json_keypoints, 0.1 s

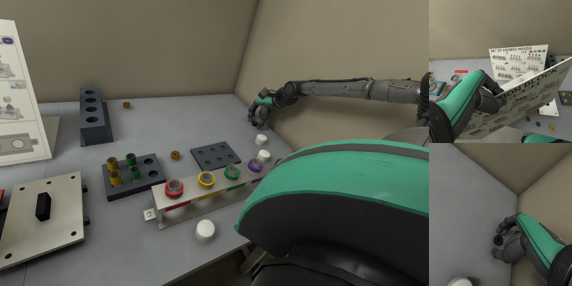R 363 -706 15, 0 0 -100, 85 -52 0, 38, tips 15 20 124, 24 73 125, 6 73 125, -10 40 66, -22 39 60. L 490 179 448, -11 -33 -94, -99 -8 14, 0, tips 15 -37 124, 21 -48 125, 5 -49 123, -13 -47 121, -28 -49 109. Base. Head -52 32. Camera 158 -71 392, 39 -67 -63, -77 -62 18
{"right": {"points": [362.0, -706.0, 134.6, 337.7, -690.4, 14.5, 387.5, -721.0, 14.6], "thumb": [14.8, 19.9, 124.1], "index": [23.8, 73.3, 125.4], "middle": [6.4, 73.4, 125.2], "ring": [-9.8, 40.1, 65.9], "little": [-21.7, 39.1, 59.7]}, "left": {"points": [503.2, 218.1, 560.1, 480.1, 177.8, 449.0, 499.9, 179.4, 446.1], "thumb": [14.8, -36.7, 124.0], "index": [20.7, -48.2, 125.0], "middle": [4.8, -48.6, 123.0], "ring": [-13.2, -46.8, 121.5], "little": [-27.9, -48.7, 109.4]}, "base": [0.0, 0.0, 0.000], "head": [-0.906, 0.552]}

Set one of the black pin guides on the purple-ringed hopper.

{"right": {"points": [361.9, -706.2, 134.1, 337.5, -690.4, 14.1, 387.5, -721.1, 14.2], "thumb": [15.0, 20.5, 124.3], "index": [23.8, 73.4, 125.5], "middle": [6.5, 73.7, 125.4], "ring": [-9.9, 40.2, 66.0], "little": [-20.8, 39.1, 59.4]}, "left": {"points": [502.8, 218.0, 561.2, 479.8, 177.8, 450.0, 499.5, 179.4, 447.2], "thumb": [19.6, -74.7, 103.9], "index": [17.6, -17.3, 105.0], "middle": [4.1, -44.4, 120.8], "ring": [-11.2, -39.9, 117.5], "little": [-27.8, -48.7, 109.4]}}
